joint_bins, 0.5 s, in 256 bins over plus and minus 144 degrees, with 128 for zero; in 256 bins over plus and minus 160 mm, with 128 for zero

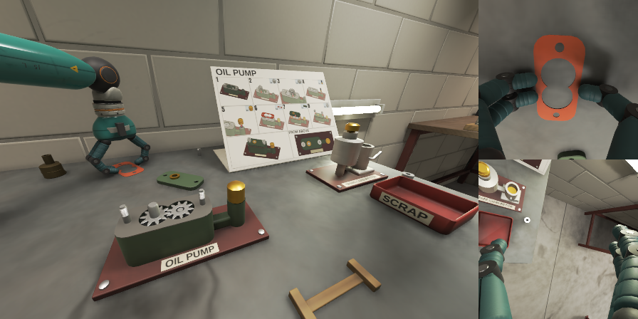R joints 60 97 -11 118 -99 96 -92, 474 -409 1133, 53 -20 -82, 52 -70 50, 126, tips 0 -75 146, 12 74 147, -12 74 147. L joints 81 53 -62 62 -99 84 -11, 607 310 820, 0 1 -100, 81 -59 -1, 45, tips 0 31 130, 12 -31 131, -12 -31 131. Torso joints 445. Base. Camera 197 -2 1021, 92 -1 -39, -2 -100 0

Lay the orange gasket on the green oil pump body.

128 128 128 128 128 128 128 255 128 128 128 128 128 128 128 128 128 129 130 129 133 129 131 133 60 128 128 128 128 128 128 128 128 128 128 128 128 128
